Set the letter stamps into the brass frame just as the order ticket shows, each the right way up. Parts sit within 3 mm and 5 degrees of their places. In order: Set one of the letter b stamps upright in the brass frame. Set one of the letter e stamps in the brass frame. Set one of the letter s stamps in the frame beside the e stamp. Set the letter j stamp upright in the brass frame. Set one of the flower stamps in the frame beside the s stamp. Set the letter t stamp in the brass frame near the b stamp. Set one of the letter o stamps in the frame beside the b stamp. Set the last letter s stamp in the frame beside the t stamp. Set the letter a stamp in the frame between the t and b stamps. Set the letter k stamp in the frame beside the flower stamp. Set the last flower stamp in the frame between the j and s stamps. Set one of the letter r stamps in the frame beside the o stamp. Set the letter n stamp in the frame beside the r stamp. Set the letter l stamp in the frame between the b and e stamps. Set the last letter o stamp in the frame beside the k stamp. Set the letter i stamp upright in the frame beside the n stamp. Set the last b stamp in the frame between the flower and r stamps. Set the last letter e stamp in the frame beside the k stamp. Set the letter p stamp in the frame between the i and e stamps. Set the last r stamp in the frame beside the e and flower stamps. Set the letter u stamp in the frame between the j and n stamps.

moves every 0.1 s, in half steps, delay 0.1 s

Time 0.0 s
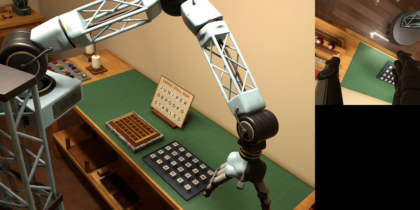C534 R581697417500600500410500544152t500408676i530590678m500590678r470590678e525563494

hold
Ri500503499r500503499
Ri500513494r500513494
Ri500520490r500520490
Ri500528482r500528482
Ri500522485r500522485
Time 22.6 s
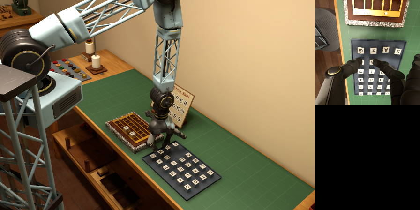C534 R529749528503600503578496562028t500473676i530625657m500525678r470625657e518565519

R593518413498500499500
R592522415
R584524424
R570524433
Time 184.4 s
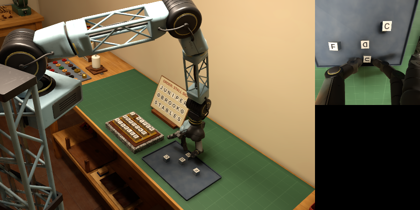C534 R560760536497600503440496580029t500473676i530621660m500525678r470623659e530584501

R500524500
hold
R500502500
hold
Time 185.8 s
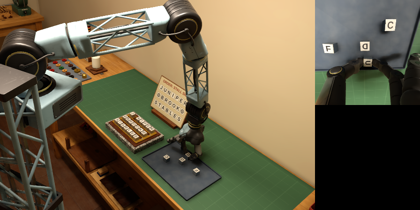C534 R560763536497600503440496580020t500478676i530616664m500521678r470618663e530587502

R500484500i500501499r500499500
R497468503500502500500
R492454507500506500500
R477444520500514500500i500498502m500495498r500495503
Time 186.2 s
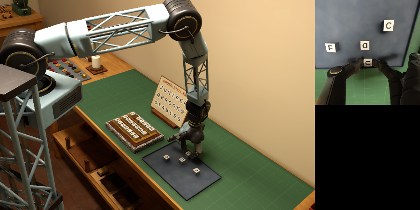C534 R559758537497600503441496581020t500478676i530617664m500521678r470616664e529581502

R455442541500528500500i500496502r500494504
R434450562500542500500
R417464580500552500500
R409478588499558502500i500498502
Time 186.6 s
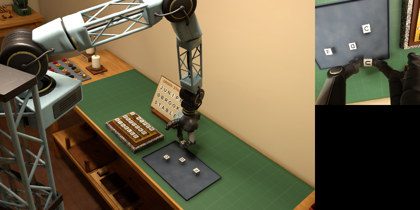C534 R548747547499600505463495593020t500478676i530612666m500521678r470611667e520569517

R407490587497558501500
R408498585497558501500
R407500587500558500500
R407500587500558500500i500501499
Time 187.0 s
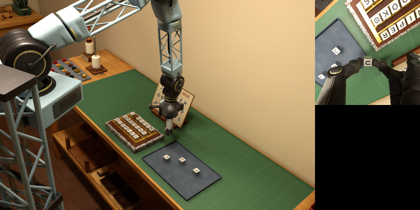C534 R526745569501600504513496599020t500478676i530611668m500521678r470611667e504565542

R410500586500556500500
R410502586500556500500
R411506582500556500500i500499500
R414506581500554500500
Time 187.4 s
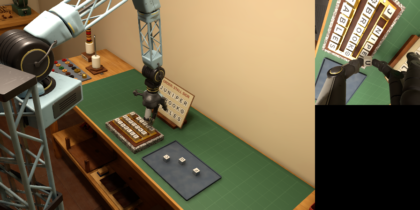C534 R509746585502600504549496587020t500478676i530612667m500521678r470611667e484565562

R425506571500548500500
R437506559500538500500
R460506539500524500500
R480502519500512500500
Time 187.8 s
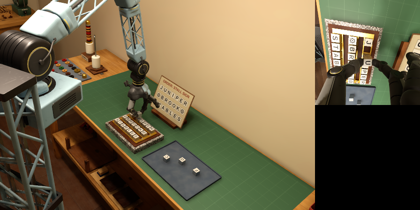C534 R493747600503600503576496565020t500478676i530610667m500521678r470611667e468567574

R493500506
hold
R500500500500500500500
R500500500
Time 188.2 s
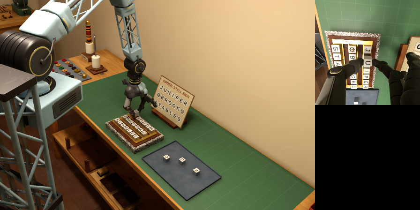C534 R492747601503600503577496563020t500478676i530611667m500521678r470611667e466568575

R500502500
R501512498503502499500
R501522498504504500500
R499526497503504499500
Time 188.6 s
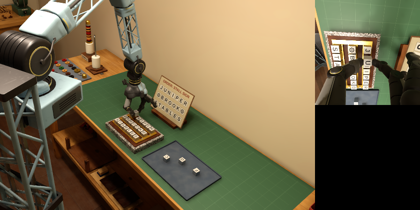C534 R492750601504600504578495562020t500478676i530611667m500521678r470611667e468570575

R500524500
R497520501
R500516500
R501510498
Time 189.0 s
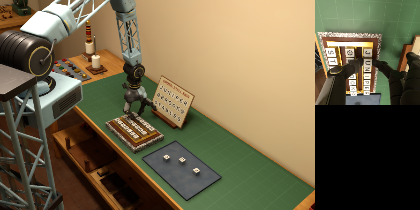C534 R492754601504600504579494562020t500478676i530611667m500521678r470611667e469574576

R500504500
hold
hold
hold
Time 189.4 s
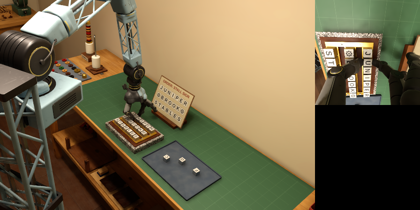C534 R492755601504600504579494562020t500478676i530611667m500521678r470611667e469574576

Rt500502499m500496499
Rt500501500m500499500
Rt500499500m500501500
hold
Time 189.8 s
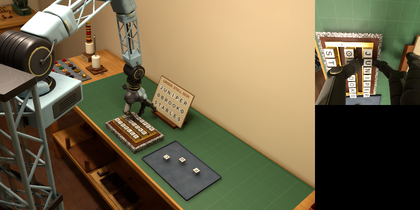C534 R492755601504600504579494562021t500478676i530611667m500522679r470611667e469574576

Rt500498500m500501500
hold
Rt500495500m500503499
Rt500495500
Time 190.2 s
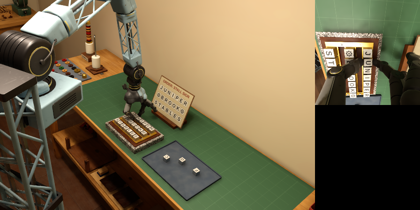C534 R492755601504600504579494562023t500478676i530611667m500524679r470611667e469574576

Rt500494501
Rt500494501m500500501
Rt500494501m500499500
R500502500t500494501m500499500
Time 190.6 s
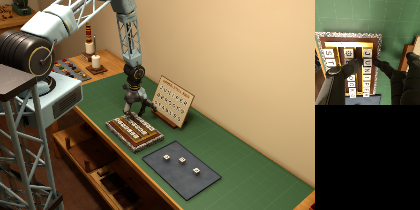C534 R492755601504600504579494562027t500476675i530611667m500526678r470611667e469574576

R500496500t500494501m500499500
R500478500
R499450497t500495501
R501414489t500500501i500501499r500501499
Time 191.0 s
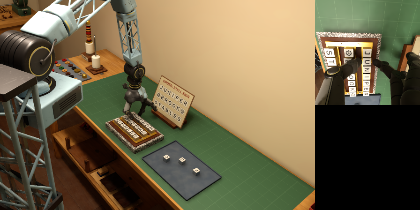C534 R492752601504600504579494562031t500471676i530611667m500525678r470611667e468569575

R504388478t500502500i500507495r500507495
R506380454i500510493r500510493
R506382434497500501500t500502499
R507384424497500503500i500508494r500508494
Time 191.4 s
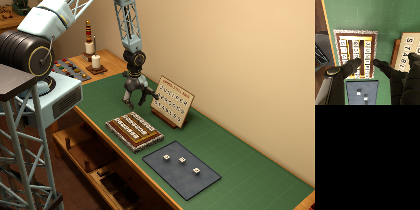C534 R493725592505600505579493562030t500472676i530619662m500525678r470619662e465546564

R506386419497500503500t500501500i500505496e476394427
R506404434t500501500i500504497r500504497e470414440
R503432460e472442461
R501464483i500501499e482470483
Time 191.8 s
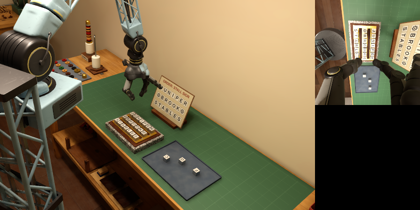C534 R494704579504600504579494562029t500473676i530625657m500525678r470625657e460527550

R502488496e490490498
R502498501497500501500e495500502
R500500500
hold
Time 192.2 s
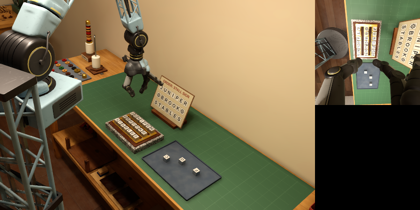C534 R494703578503600503579496562028t500473676i530624657m500525678r470624658e459526550

hold
hold
hold
hold
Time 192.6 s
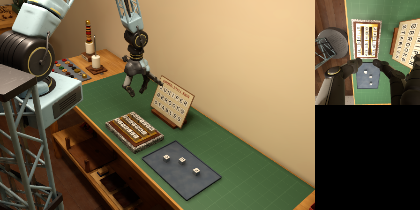C534 R494703578503600503579496562028t500473676i530625657m500525678r470624658e459526550

hold
hold
hold
hold
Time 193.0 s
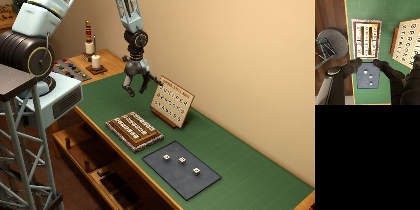C534 R494703578503600503579496562028t500473676i530625657m500525678r470624658e459526550

done
